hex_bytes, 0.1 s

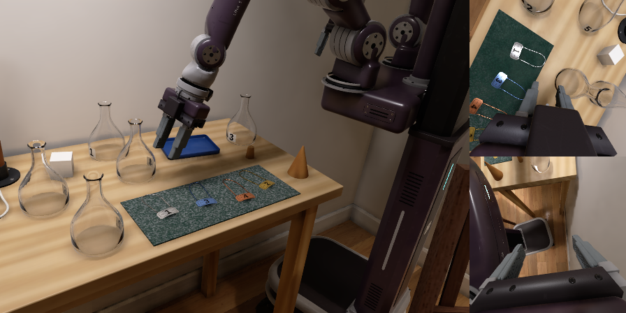R 349 250 1317, -28 91 -31, -67 5 74, 94. L -112 380 767, -33 93 -15, -80 -19 57, 37. Base. Camera 477, 4 45 89, 100 -10 0

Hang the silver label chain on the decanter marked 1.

8008008008008008000008AD7E08A18138058719EB800800800
